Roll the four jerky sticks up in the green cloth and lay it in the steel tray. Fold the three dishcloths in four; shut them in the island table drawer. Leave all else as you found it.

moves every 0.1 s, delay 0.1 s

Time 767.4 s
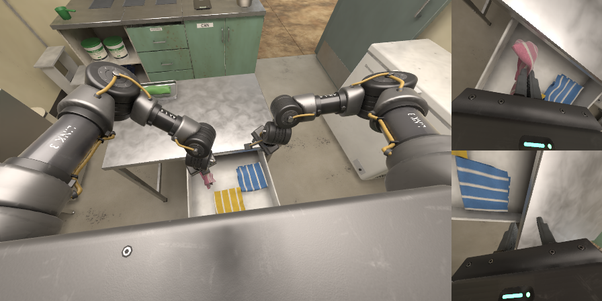C561 R536655343491593536442466574041e599570327 L473666319493597525590495543003e434561321 E493560

L499499500499516502500
L499499500498516502500
L499499499498516502500e491502499
L500500499498516502500e486507499
L500500499499510501500
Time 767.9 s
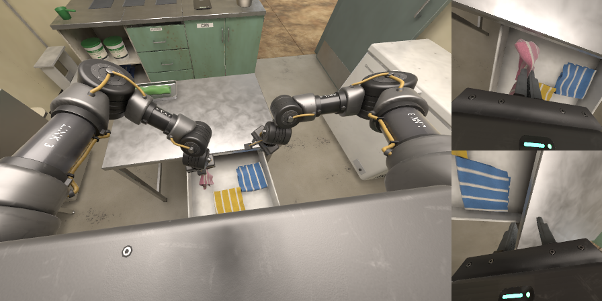C561 R536656343491593536442465574041e599570327 L473666319497597524599499516003e430562321 E493560

hold
hold
hold
hold
hold
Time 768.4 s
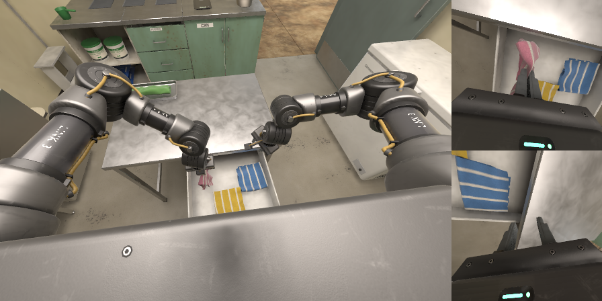C561 R536655343491593536442465574041e599570327 L473666319497597524599500513003e429562321 E493560

hold
hold
hold
hold
hold
R499505493501504504500
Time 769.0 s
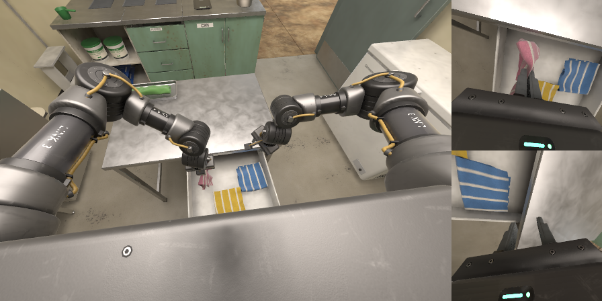C561 R536655343491593536442466574041e599570327 L473666319497597524599500513003e429562321 E493560

R498510487502508508500
R498512482502510511500
R498511481502511511500
R498511479502511511500
R498511478502510511500
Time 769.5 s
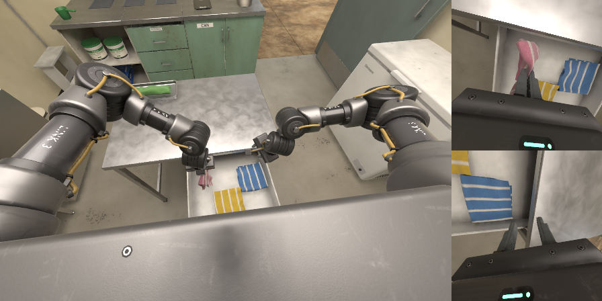C561 R534660336483590541459456580041e606579320 L473666319497597524599500513003e429562321 E493560

R498510478502510511500 L499500500
R498509477502510511500
R497509475502510511500
R497508475502510511500
R499507476503506507500e526535447 L501500500
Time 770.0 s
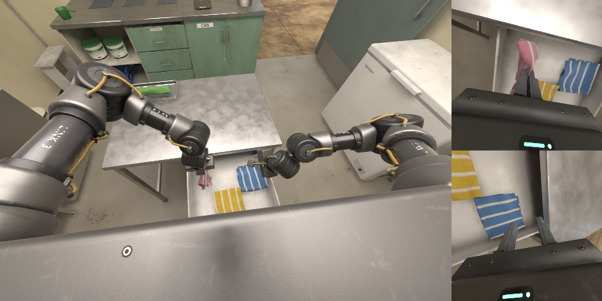C561 R533666324474584547484448584041e619593304 L473666319497597524599500513003e429562321 E493560

R500506478503502504500e519539443 L502500500
R501506478504500501500e509543440 L504500500500500499500
R501506477504500501500e499547436 L506500501
R502507476504500500500e491545434 L507499502501500498500
R502508474505500500500e486541435 L509500502
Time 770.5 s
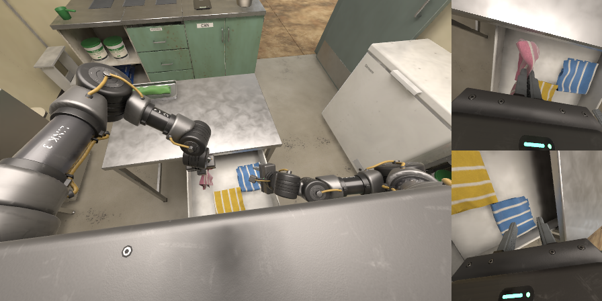C561 R533669311472581551490444582041e622614274 L475666320498597524599499513003e430562321 E493560

R502507470505500500500e484534440 L511500502500500498500
R501506468505500500500 L512500502
R500504468505501500500 L513500503500500498500
R498501467505500501500 L516500504501500497500
R495499465504499501503e492508447 L518500504501500497500
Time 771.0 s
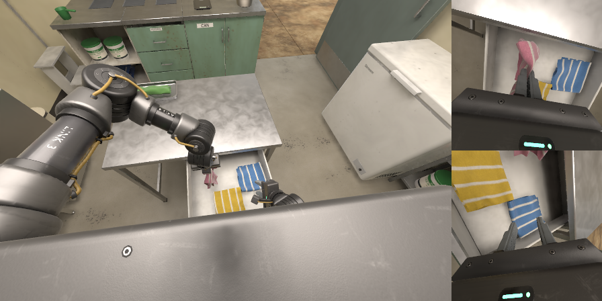C561 R534672296472578556490439579041e616626248 L481666321501597524599495513003e433563321 E493560

R493497463503499501500e491504440 L522500504501500497500
R491497461502499501500e490501440 L525500504501500496500
R490496461502499501500e490498443 L527501504501500496500
R488496462503498502500e490495450 L528501505501500496500
R487496465e491494460 L528502505501500497500
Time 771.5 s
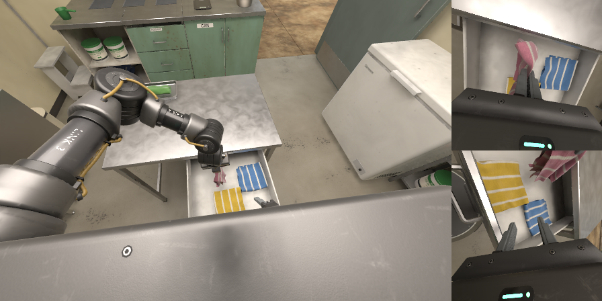C561 R530671277469575559489436576044e611626220 L493667323507596526599489513003e440565321 E493560

R487497467502498502500e492494471 L528501505500500497500
R487498471502498502500e493495478 L526501504500500496500
R488500475502499501500e493497481 L523502504501500496500
R488502479e491499485 L521502503501500497500
R489507481e491500489 L519502502501500498500
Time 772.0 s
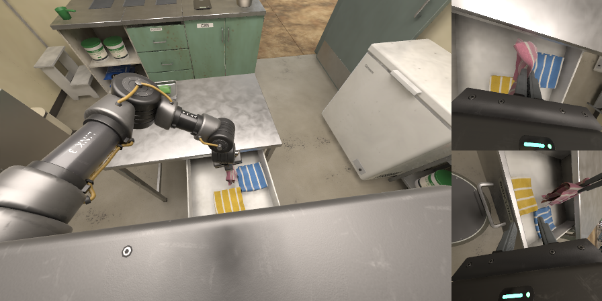C561 R523670262465571561489433573044e606624208 L506668325512596526598484514003e447568319 E493560

R490514484e493502494 L517503502e508511496
R490521485 L516504503500500498500e505516495
R490526487 L516504502500500498500e504513496
R490530488500499500500 L515504502501500498500
R489533491 L514504501501500498500
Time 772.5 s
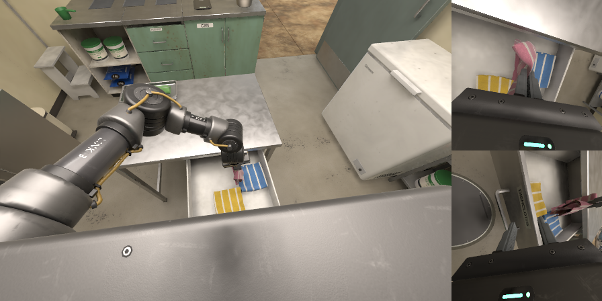C561 R518679254466571561489432573044e602626206 L515669326515595527597481514003e452573317 E493560

R491532493 L512504501
R495520497 L507502501500500499500
R498507499
hold
hold
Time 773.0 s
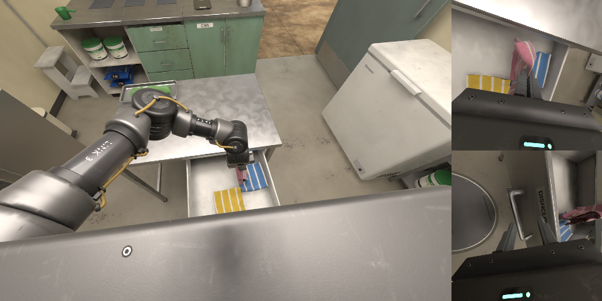C561 R515690252465571561489432573044e599628208 L519671327516595527597479514003e454574316 E493560

L500500500
hold
hold
hold
hold
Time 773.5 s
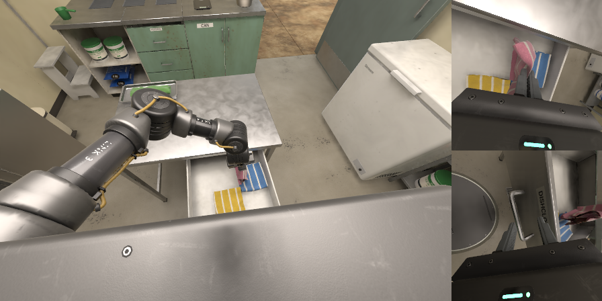C561 R515689252465571561489432573044e599628208 L519671327516595527597479514003e454574316 E493560

hold
hold
hold
hold
hold
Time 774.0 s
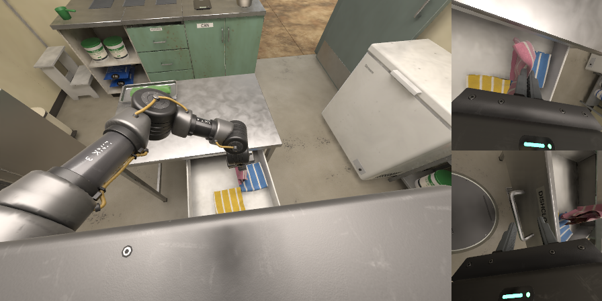C561 R515689252465571561489432573044e599628208 L519671327516595527597479514003e454575316 E493560

L500501500
L498509500500499500500
L496517499e495518495
L493519499e490523494
L491515499500500499500e486518496
L488511499500500498500
